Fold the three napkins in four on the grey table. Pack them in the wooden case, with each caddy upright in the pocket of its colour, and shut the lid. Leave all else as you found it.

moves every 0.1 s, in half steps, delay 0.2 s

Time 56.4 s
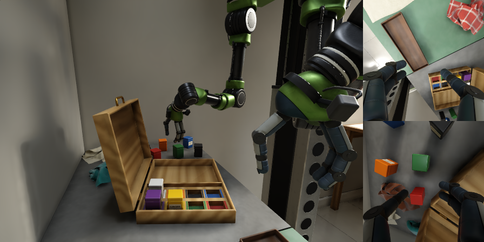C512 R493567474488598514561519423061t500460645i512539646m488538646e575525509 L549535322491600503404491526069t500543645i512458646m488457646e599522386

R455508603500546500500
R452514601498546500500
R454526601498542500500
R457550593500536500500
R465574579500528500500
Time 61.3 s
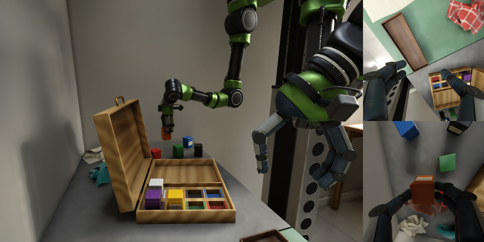C512 R486563490492598516543517411040t500471645i512528646m488528646e571524509 L549535322491600503404491526069t500543645i512458646m488457646e599522386

R546496391498454500500
R546496389498452498500
R544496387500452498500
R541496385500452498500
R541498383498454500500
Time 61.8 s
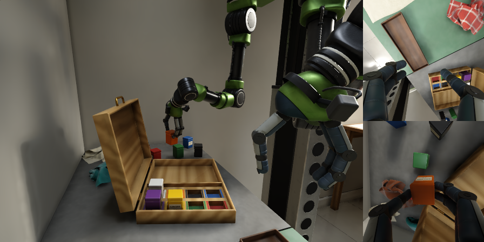C512 R494562469488598513568517429040t500471645i512528646m488528646e574525508 L549535322491600503404491526069t500543645i512458646m488457646e599522386

R538498380498454500500
R536500376498456500500
R528500369498458498500
R524500366498462498500
R517500363498464498500
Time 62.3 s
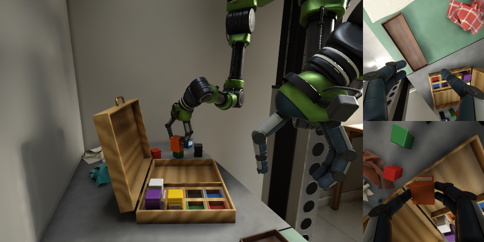C512 R501562445485598509587518453040t500471645i512528646m488528646e572524503 L549535322491600503404491526069t500543645i512458646m488457646e599522386

R511502364498466500500
R507504363498466500500
R503506364498464500500
R500508366498462500500
R493514375498460500500
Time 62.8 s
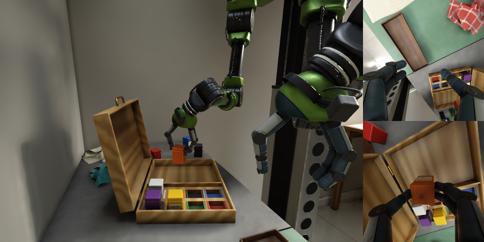C512 R503563418484599505595517475040t500471645i512528646m488528646e567521489 L549535322491600503404491526069t500543645i512458646m488457646e599522386

R488534394498464500500
R482554420498470500500
R483566450
R487566474
R492548491
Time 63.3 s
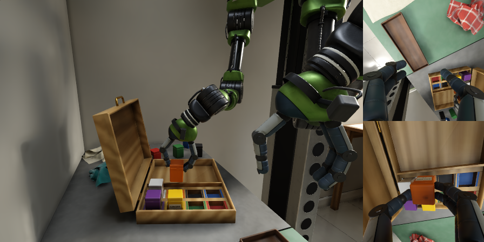C512 R501567397483599502598517497040t500471645i512528646m488528646e563515475 L549535322491600503404491526069t500543645i512458646m488457646e599522386

R496528499498498500500
R498510502
hold
hold
hold
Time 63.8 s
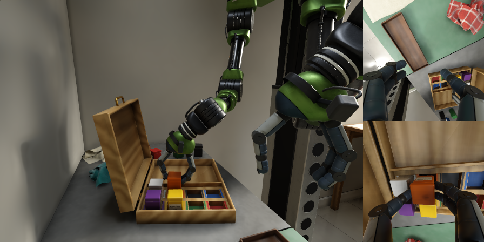C512 R499576393483599500599517501040t500471645i512528646m488528646e561513472 L549535322491600503404491526069t500543645i512458646m488457646e600522386

hold
R502502502
R502506502
R502510502
R500512502
R501514504
R501514504
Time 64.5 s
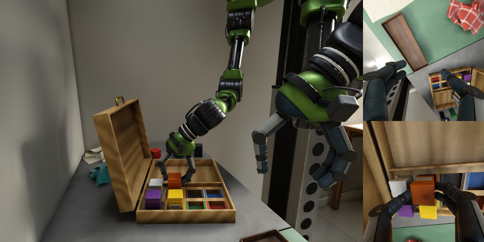C512 R499578393483599500599517501040t500471645i512528646m488528646e561513472 L549535322491600503404491526069t500543645i512458646m488457646e599522386

R500498502
R501496504
hold
hold
hold
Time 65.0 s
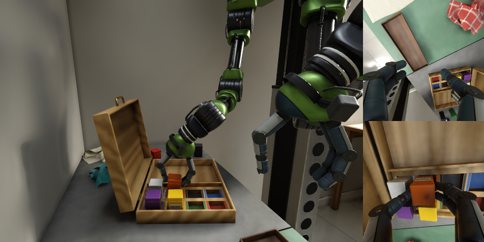C512 R499579393483599500599517501039t500471644i512528646m488527646e561513471 L549535322491600503404491526069t500543645i512458646m488457646e599522386

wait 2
R502496502
R500494502
R502490502498500498500
R503488504497500496500
R503490506494500491500
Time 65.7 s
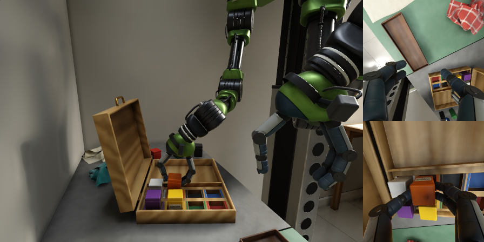C512 R499578393483599500599517501039t500471644i512528646m488527646e561513472 L549535322491600503404491526069t500543645i512458646m488457646e599522386

R505492505494498489500
R503498504494498489500
R503504504
R502508502497500494500
R502512502
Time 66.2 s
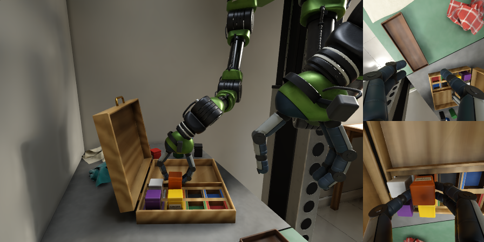C512 R499577394489599497599511501039t500471644i512528646m488527646e561513473 L549535322491600503404491526069t500543645i512458646m488457646e599522386

R502514502
R500514502
R501514504
R501512504
R501512504
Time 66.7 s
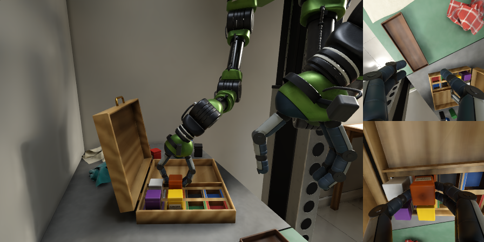C512 R500580393491599496600509501039t500471644i512528646m488527646e560513473 L549535322491600503404491526069t500543645i512458646m488457646e599522386

R503512504
R502508502
R502504502
hold
hold
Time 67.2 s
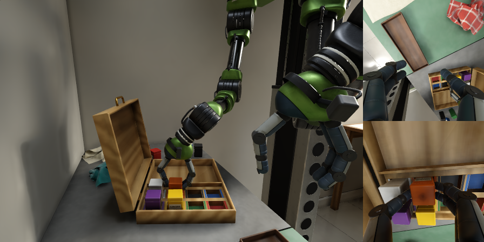C512 R500582394491599496600509501039t500471644i512528646m488527646e560513473 L549535322491600503404491526069t500543645i512458646m488457646e599522386

R500500502t500508499
Rt500504499i500496499m500496499
Rt500499500i500501500m500501500
Rt500499500i500502500m500502500
Rt500498500i500503500m500503500
hold
Ri500501500m500501500
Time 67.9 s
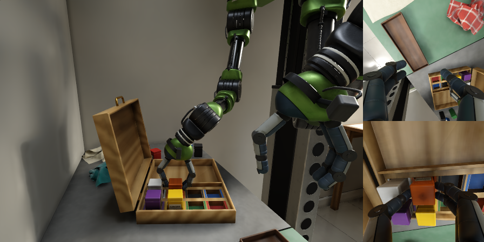C512 R500583394491599496600510501042t500470645i512529647m488529647e560513473 L549535322491600503404491526069t500543645i512458646m488457646e599522386

hold
hold
R503478504t500499500
R503456506t500496500i500503500m500503500
R507436517500508502500
R510428537503518504500t500496500i500504500m500505500
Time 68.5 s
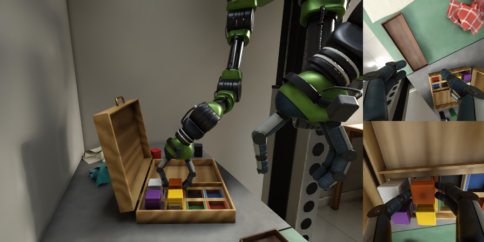C512 R500581394491599496600510501045t500468645i512531647m488530647e560513473 L549535322491600503404491526069t500543645i512458646m488457646e599522386

R516436570505528505500i500504500
R519452600505532505500t500496501i500504500m500504500
R521468624505534505500i500504500m500503500
R519480635505534505500t500496501i500504500m500504500
R515486637505536505500
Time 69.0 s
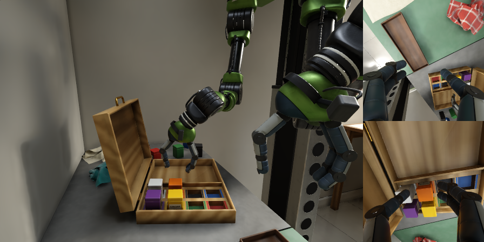C512 R502570404488599499598512488056t500463645i512536646m488536647e563517479 L549535322491600503404491526069t500543645i512458646m488457646e599522386

R511492636505538503500
R506496633504542501500
R504500631502546500500
R499500628502546498500
R499502626500548498500
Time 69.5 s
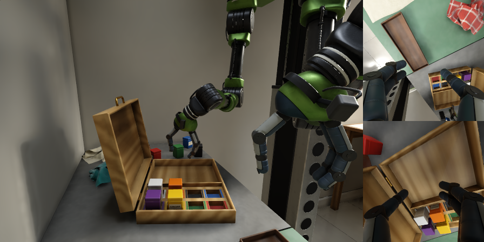C512 R504568427485599504593515467062t500460646i512539646m488539646e570523495 L549535322491600503404491526069t500543645i512458646m488457646e599522386

R497502624500546498500
R494504623500546498500
R493504623500546498500
R490506621500546498500
R487512624500544498500
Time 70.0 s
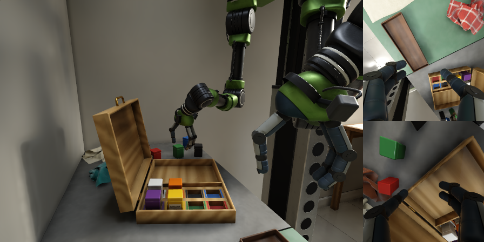C512 R504568452489599507578514440062t500460646i512539646m488539646e575525507 L549535322491600503404491526069t500543645i512458646m488457646e599522386

R482522623500542498500
R483546614502538498500
R482566598502532500500
R489578569502522500500
R495574541
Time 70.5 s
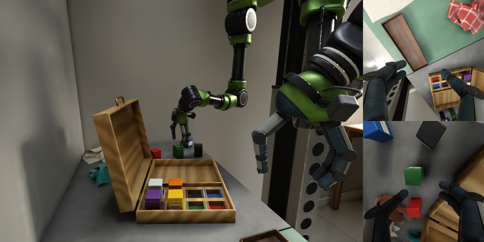C512 R501572475493599509558511419062t500460646i512539646m488539646e579525513 L549535322491600503404491526069t500543645i512458646m488457646e599522386

R499552518
hold
hold
hold
hold
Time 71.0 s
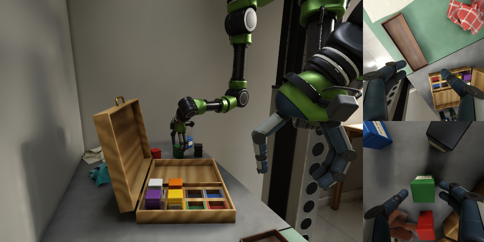C512 R500584484494599511550512414062t500460646i512539646m488539646e581525515 L549535322491600503404491526069t500543645i512458646m488457646e599522386

Rt500504500i500496500m500496500
Rt500505500i500495500m500495500
Ri500495500m500495500
Rt500505500i500495500m500495500
Rt500505500i500495500m500495500
Rt500506500i500495500m500495500
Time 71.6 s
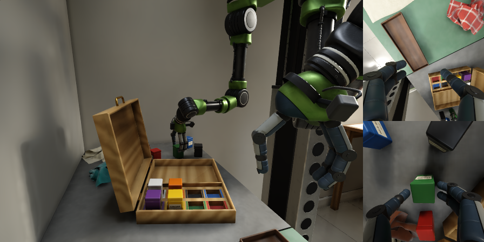C512 R500584484494599511550512414053t500464646i512535647m488535647e581525515 L549535322491600503404491526069t500543645i512458646m488457646e599522386

Rt500506500i500495500m500495500
Rt500506500i500495500m500495500
Rt500501500i500495500m500495500
Rt500504499i500498500m500498500
Rt500508498i500495499m500495499
Rt500513496i500493498m500493498
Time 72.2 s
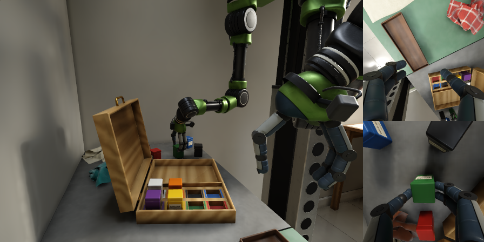C512 R500584484494599511550512414041t500471646i512529647m488529647e581525515 L549535322491600503404491526069t500543645i512458646m488457646e599522386

Ri500492498m500492498
Rt500512497i500491498m500491498
hold
Ri500490497m500490497
hold
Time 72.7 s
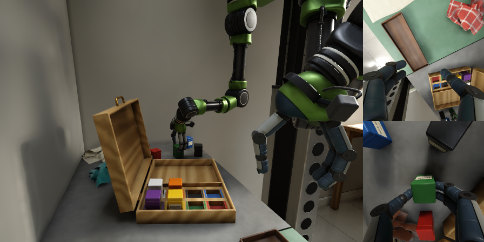C512 R500584484494599511550512414039t500473645i512529647m488529647e581525515 L549535322491600503404491526069t500543645i512458646m488457646e599522386

hold
R500480502
R502456500
R503422491500496502500
R507402479500488500500
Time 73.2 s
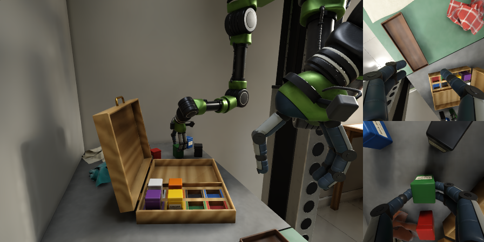C512 R500583484494599511550512414039t500473645i512529646m488528646e581525515 L549535322491600503404491526069t500543645i512458646m488457646e599522386

R512398451500480500500
R518410424500472500500
R522436401500466500500
R524460388500460500500
R527478382500458500500
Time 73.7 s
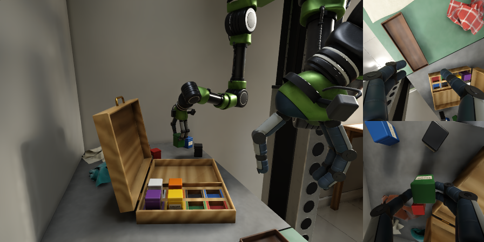C512 R501566475492599510559513420039t500472645i512529646m488528646e580525514 L549535322491600503404491526069t500543645i512458646m488457646e599522386

R530486377498456500500
R531492373498456498500
R533494373498456498500
R531496371498456498500
R531496371498456500500
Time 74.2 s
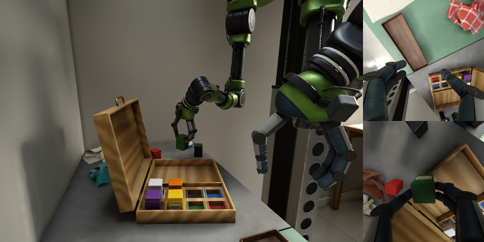C512 R506562452490599508579513440039t500473645i512529646m488528646e575525507 L549535322491600503404491526069t500543645i512458646m488457646e599522386

R531498371498458500500
R531498371498460500500
R529498371498464500500
R527498372498470498500
R527500370498472498500
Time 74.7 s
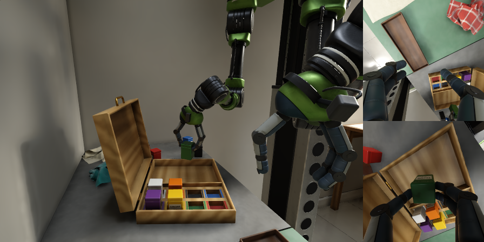C512 R511562429488599505592513462039t500473645i512529646m488528646e571523496 L549535322491600503404491526069t500543645i512458646m488457646e599522386

R525500370498474498500
R524502368498474500500
R520504369498474500500
R518508369498472500500
R513514376498470500500
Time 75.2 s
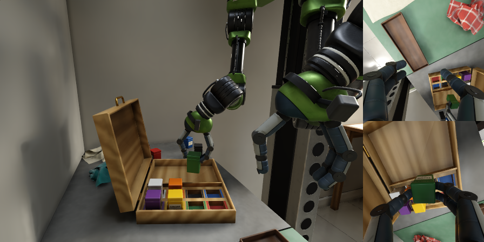C512 R515562403488599502597512480039t500472645i512529646m488528646e568517479 L549535322491600503404491526069t500543645i512458646m488457646e599522386

R505536396498474500500
R495560424498478500500
R490572453
R490570477
R492548491
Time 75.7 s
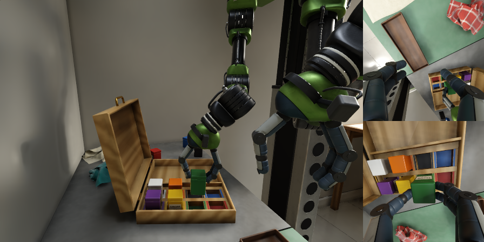C512 R516569378488599500599512499039t500472645i512529646m488528646e565508462 L549535322491600503404491526069t500543645i512458646m488457646e599522386

R498526498
hold
hold
hold
hold
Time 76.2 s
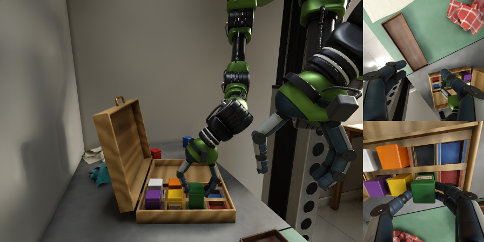C512 R515577376488599499599512501039t500472645i512529646m488528646e563505458 L549535322491600503404491526069t500543645i512458646m488457646e599522386

R501498504
R501500506
R501504506502500500500
R501508506
R501512506
R503512504
R503514504
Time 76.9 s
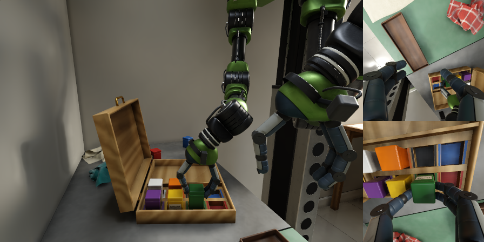C512 R515578377488599500599512501039t500473645i512529646m488528646e563504458 L549535322491600503404491526069t500543645i512458646m488457646e599522386

R502512502
R500512502
R500510502
R500510502
hold
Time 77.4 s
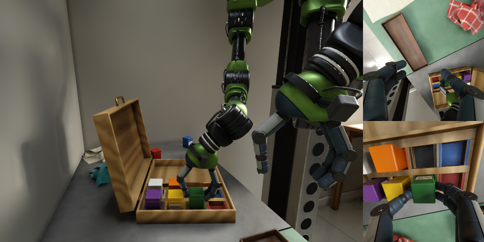C512 R515581377488599500599512501039t500472645i512529646m488528646e563504457 L549535322491600503404491526069t500543645i512458646m488457646e599522386

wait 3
Rt500506499i500495499m500495499
Rt500501500i500499500m500499500
Rt500499500i500501500m500501500
Rt500497500i500503500m500503500
hold
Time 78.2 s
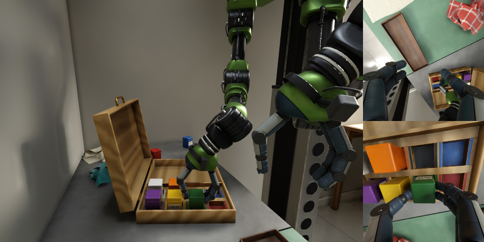C512 R515582377488599500599512501040t500472645i512529646m488529646e563503456 L549535322491600503404491526069t500543645i512458646m488457646e599522386

hold
Ri500499500m500499500
Rm500499500
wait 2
R503478504
R503456508t500495500i500503500m500503500
R505434528500502500500
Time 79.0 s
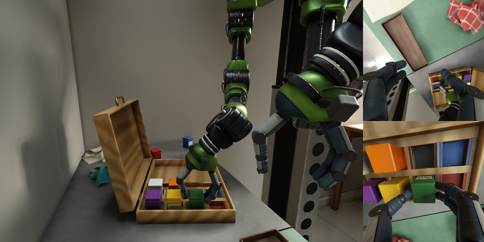C512 R515582377488599500599512501044t500470645i512531646m488531646e563503456 L549535322491600503404491526069t500543645i512458646m488457646e599522386

R509428555500504500500i500503500m500503500
R511440591t500497500i500503500m500503500
R514456617500504500500t500497500i500504500m500504500
R513472634500504500500m500503500
R512482642t500497500i500503500m500503500
